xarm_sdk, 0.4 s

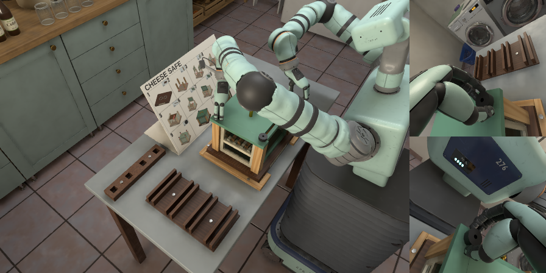R 315 37 210, 0 0 -100, -97 25 0, 24, tips 9 21 104, 21 57 105, 7 59 105. L 486 266 212, 1 1 -100, 55 -83 0, 23, tips 15 -22 104, 20 -60 106, 4 -56 105. Base. Camera 92 860 917, 40 -52 -76, -80 -60 0
right.set_servo_cartesian([314.5, 37.3, 209.6, 179.8, 0.0, -104.5])
right.set_gripper_position(251)
right.move_thumb(9.0, 21.4, 104.1)
right.move_index(20.6, 56.8, 104.8)
right.move_middle(7.0, 59.0, 105.5)
left.set_servo_cartesian([485.7, 265.7, 212.1, -180.0, -0.5, 33.5])
left.set_gripper_position(247)
left.move_thumb(15.0, -22.0, 104.2)
left.move_index(20.0, -59.7, 106.0)
left.move_middle(3.9, -56.3, 105.3)
base.move(0.0, 0.0, 0.0)

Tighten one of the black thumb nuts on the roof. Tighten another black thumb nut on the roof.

right.set_servo_cartesian([316.1, 40.7, 208.6, 179.5, 0.0, -80.7])
right.set_gripper_position(388)
right.move_thumb(11.5, 15.6, 104.1)
right.move_index(19.3, 65.2, 104.9)
right.move_middle(6.5, 64.5, 104.9)
left.set_servo_cartesian([487.8, 268.1, 210.8, -180.3, -0.2, 69.2])
left.set_gripper_position(372)
left.move_thumb(13.5, -16.1, 104.2)
left.move_index(20.0, -63.2, 105.0)
left.move_middle(5.4, -64.1, 104.5)
base.move(0.1, -0.1, 0.0)
